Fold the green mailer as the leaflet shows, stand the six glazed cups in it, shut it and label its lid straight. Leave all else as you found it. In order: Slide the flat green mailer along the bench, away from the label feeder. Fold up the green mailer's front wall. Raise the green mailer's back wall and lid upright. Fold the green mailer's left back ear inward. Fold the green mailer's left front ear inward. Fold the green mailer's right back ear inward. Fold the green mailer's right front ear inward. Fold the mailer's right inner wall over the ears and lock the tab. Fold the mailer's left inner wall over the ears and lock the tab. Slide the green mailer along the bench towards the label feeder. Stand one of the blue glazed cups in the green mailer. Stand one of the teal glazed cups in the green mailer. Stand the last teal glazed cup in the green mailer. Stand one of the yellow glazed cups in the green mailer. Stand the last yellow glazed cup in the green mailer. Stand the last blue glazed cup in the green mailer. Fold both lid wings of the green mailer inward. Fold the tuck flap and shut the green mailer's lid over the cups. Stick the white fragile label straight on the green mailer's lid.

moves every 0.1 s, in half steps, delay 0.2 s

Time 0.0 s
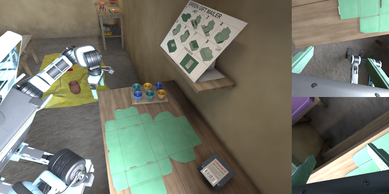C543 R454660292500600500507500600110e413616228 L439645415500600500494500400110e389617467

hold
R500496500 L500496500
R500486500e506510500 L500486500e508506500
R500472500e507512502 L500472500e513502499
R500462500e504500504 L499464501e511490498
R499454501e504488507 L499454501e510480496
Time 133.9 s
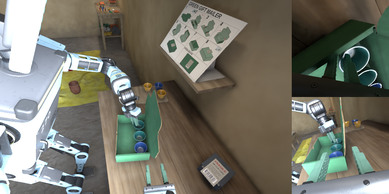C543 R520655312488514598599500512050e459618236 L497685386525595482576470443014e443631462

L497476503
L496452504
L501426504
L504410510500500500508
L489434545500494500500
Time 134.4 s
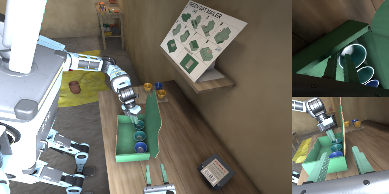C543 R520655312488514598599500512050e459618236 L496680387524595482576470443014e443629464

L470468583500486500506
L460488603500482500500
L460488603500480500503
L475490601500480500500
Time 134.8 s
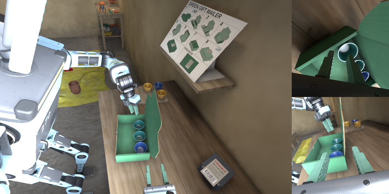C543 R520655312488514598599500512050e459618236 L493667396526595483579469447028e440622472

L492492599500480500500e435470550
L517496597501480501500
L540498596501480501500
L550502595500480500500
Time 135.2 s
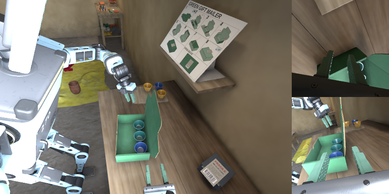C543 R520655312488514598599500512050e459618236 L488664418528595487586469459031e424617485

L550502598500480500500
L540504601500480500500
L528504604500480500500
L517508606500482500500
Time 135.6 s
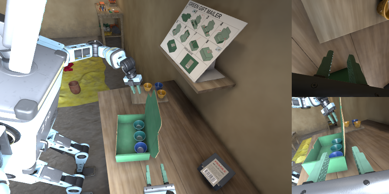C543 R520655312488514598599500512050e459618236 L496664436529595491591469471031e418614489

L511508608501482499500
L511508611501482499500
L509508602500484500500
L505506565500490500500
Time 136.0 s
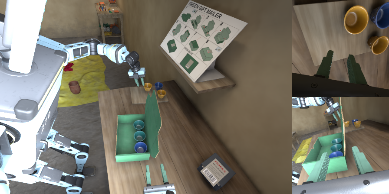C543 R520655312488514598599500512050e459618236 L502666462531595495594469486031e413613492

L502500523
hold
hold
hold
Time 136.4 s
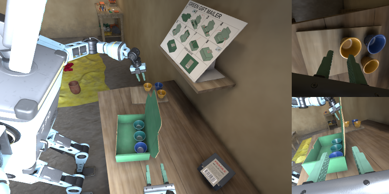C543 R520655312488514598599500512050e459618236 L503667477531595497595469494031e410612493

hold
L514544498e517510492
L527582497500500500489
L527584497
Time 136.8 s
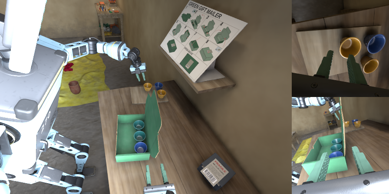C543 R520655312488514598599500512050e459618236 L503667477531595498595469493031e410612493

L521560500
L510532499
hold
hold
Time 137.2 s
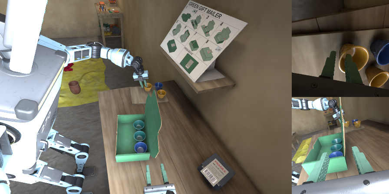C543 R520655312488514598599500512050e459618235 L509683476531595498595469493020e416618489

L499500501500500500480
hold
hold
hold
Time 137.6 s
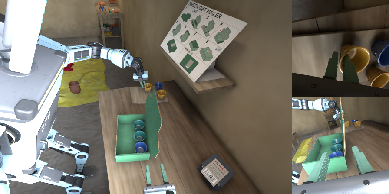C543 R520655312488514598599500512050e459618235 L509683476531595498595469493005e416618489

L500492500
L500454500
L502412496
L496408477500504500500
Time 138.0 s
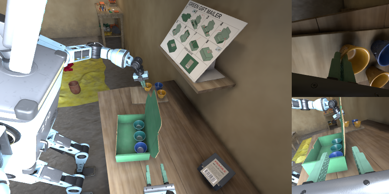C543 R520655312488514598599500512050e459618235 L508683476531595498595469493003e416618489

L488432454501508501500
L481460425500512500500
L477480405500514500500
L472490394500516500500
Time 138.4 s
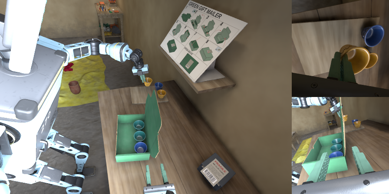C543 R520655312488514598599500512050e459618235 L507665469531595497595469490003e415613491

L472492391500518500500
L466496393500520500500e515504492
L459496397499520501500e515502492
L450496402499520501500e515504492
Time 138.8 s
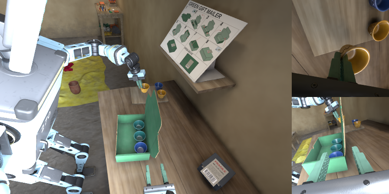C543 R520655312488514598599500512050e459618236 L501663447530595494592469478003e417614490

L444500405500520500500
L447500402500520500500
L456500400499518501500
L470502395499516501500
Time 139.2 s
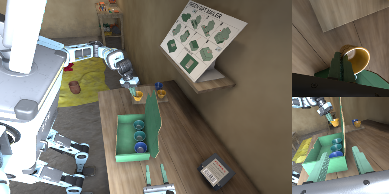C543 R520655312488514598599500512050e459618236 L490662425529595489588469464003e421615488

L483502394500512500500
L490502390500510500500
L495502389499510499500
L496502388497510500500e569514424
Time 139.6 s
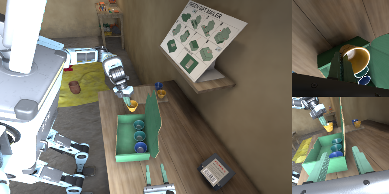C543 R520655312488514598599500512050e459618236 L484663403527595486584470455003e431619480

L493502388499510501500
L493502388500510500500
L495502389499508499500
L495500389499508499500
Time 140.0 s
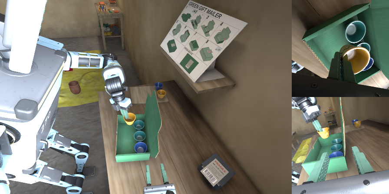C543 R520655312488514598599500512050e459618236 L483663382526595484581470450003e447623463

L495506392500510500500
L499528412500508500500
L504548435
L503538468
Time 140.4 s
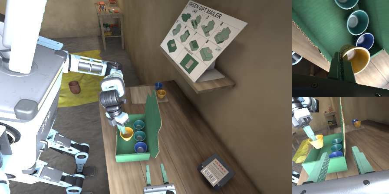C543 R520655312488514598599500512050e459618236 L482665355525595482577470444003e457625443

hold
L499500501
hold
L500508500
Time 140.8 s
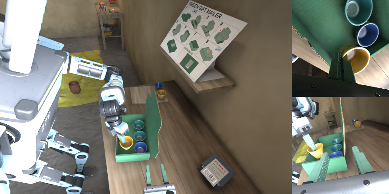C543 R520655312488514598599500512050e459618236 L482671349525595482576469443003e458629435

L503546497
L503580497
L501572499
L500542500500500500511
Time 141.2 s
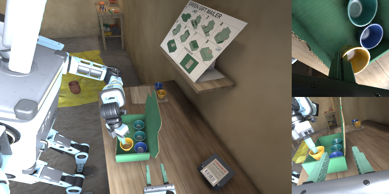C543 R520655312488514598599500512050e459618236 L483678349525595482576470443003e457631435

L500516500
hold
hold
L500494500
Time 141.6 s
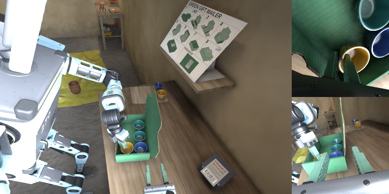C543 R520655312488514598599500512050e459618236 L483686349525595482576469443014e455635434

L497476503
L496452504
L501424504500502500503
L508410512500500500505
L509438549500496500500
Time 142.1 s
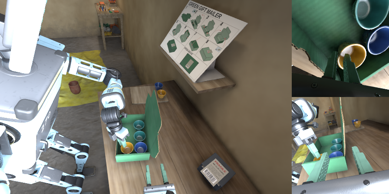C543 R520655312488514598599500512050e459618236 L482680349525595482576469443014e456633435

L504476588500494500500
L504494609500492500500
L502496611500490500505
L503494608500490500500
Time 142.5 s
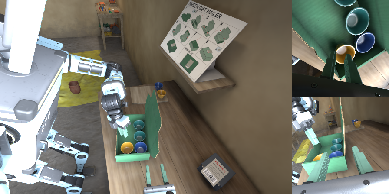C543 R520655312488514598599500512050e459618236 L484668356525595482577469444019e456626444

L501494609501492501503
L502494611501492501500
L503496608500490500503
L503496608500490500500
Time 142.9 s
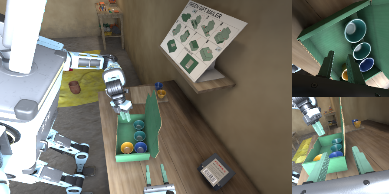C543 R520655312488514598599500512050e459618236 L484666383526595484581469450027e445624464

L504496606501492501500
L513494607500490500500
L521496605500486500500
L536498600500484500500
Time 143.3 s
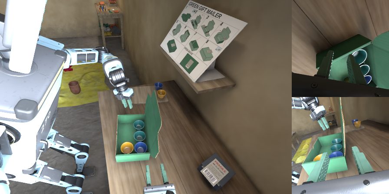C543 R520655312488514598599500512050e459618236 L485665406527595485584469456030e431619480

L547500595501482501500
L557502591503480500500
L563502586501480499500
L574504579500480500500
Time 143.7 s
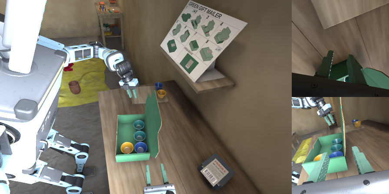C543 R520655312488514598599500512050e459618236 L490664426528595488588469464030e421616488

L583504568500480500500e532496485
L589506557501480499500
L593506553501482499500
L596508551500482500500
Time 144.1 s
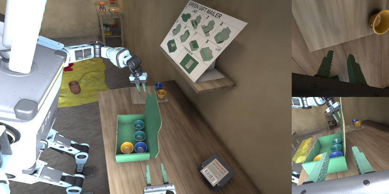C543 R520655312488514598599500512050e459618235 L507665445530595493593470479030e423615486

L591508547500484500500
L557504527501490499500
L518502508
hold
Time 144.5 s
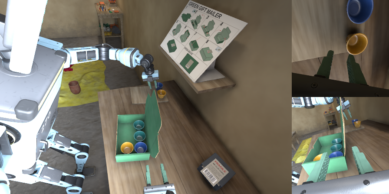C543 R520655312488514598599500512050e459618235 L527666457530595497595470492030e436615478

hold
L516542499
L528582499500500500490
L527586497
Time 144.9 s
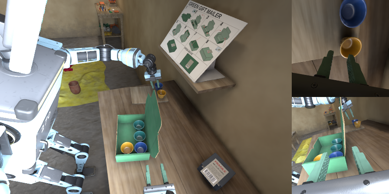C543 R519655312488514598599500512050e459618235 L529667458531595498595469493030e437615477

L520558498
L509532498
L501510499
hold
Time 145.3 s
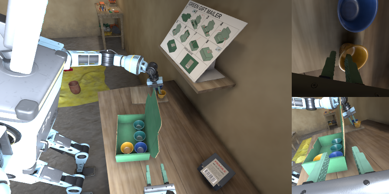C543 R520655312488514598599500512050e459618235 L535682458530595498595469493020e442622470

L500500500500498500480
hold
L500500500500500500500
hold
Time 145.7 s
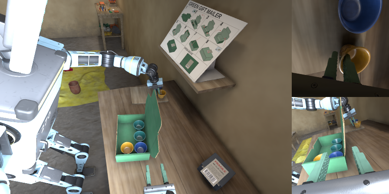C543 R520655312488514598599500512050e459618235 L535683458531595498595469494006e442622469

L500494500
L500456500
L497414500
L482408492500504500500
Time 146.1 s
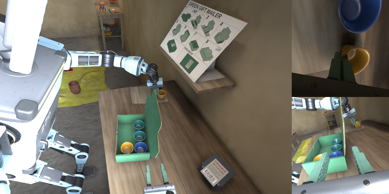C543 R520655312488514598599500512050e459618235 L535683458531595498595469494003e442622470

L459430481500508500500
L432460469500510500500
L413480460500514500500
L402492454499516501500
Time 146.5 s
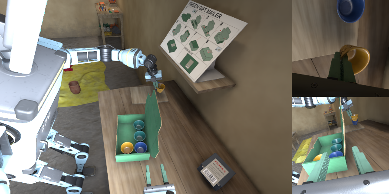C543 R520655312488514598599500512050e459618235 L529665455531595497594469490003e438616475

L401494452499516501500
L407494447500516500500
L413496439500518500500
L423498426499520501500e478494512
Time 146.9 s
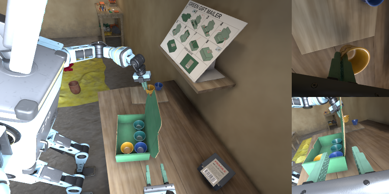C543 R520655312488514598599500512050e459618235 L508663445531595494593469480003e426615485

L432500416499520501500
L440500406499520501500
L446502404500520503500
L459500400500518500500
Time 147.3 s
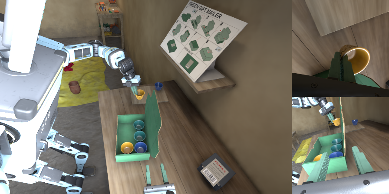C543 R520655312488514598599500512050e459618236 L492662429529595490589469467003e420614488

L470502398500516500500
L480504394499514501500
L486502392499514501500
L489502392499514499500e570516432
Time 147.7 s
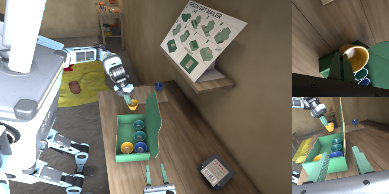C543 R520655312488514598599500512050e459618236 L484663407527595486584469455003e428618482

L488502390499512499500e568514426
L489502392500512500500
L492506395500512500500
L495530413499510499500
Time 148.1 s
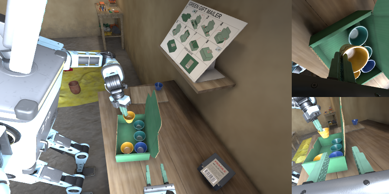C543 R520655312488514598599500512050e459618235 L482664386526595483580469449003e443622468

L499548439
L502536469499502501500
L501514489
hold
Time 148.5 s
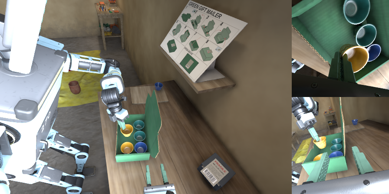C543 R520655312488514598599500512050e459618236 L481670367525595482576469443003e452627453

hold
L503544503
L504582502
L501574501
